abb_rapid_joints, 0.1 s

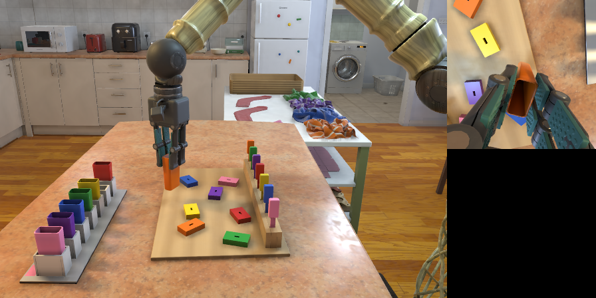R joints 158 44 -10 102 -46 -53 -19, 639 -604 121, 0 0 -100, 34 -94 0, 23. Torso joints 648. Base. Camera 1112 126 454, -62 -71 -34, -75 66 1
MoveAbsJ [158.0,43.8,-10.1,101.9,-45.6,-52.6,-18.6], vmax, fine, tool0;
g_MoveTo 22.8;
Set_torso [648.2];
Set_base [0.0,0.0,0.0];

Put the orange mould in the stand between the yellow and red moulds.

MoveAbsJ [155.2,42.8,-9.5,97.3,-42.0,-53.6,-13.5], vmax, fine, tool0;
g_MoveTo 20.9;
Set_base [-0.1,0.0,0.0];
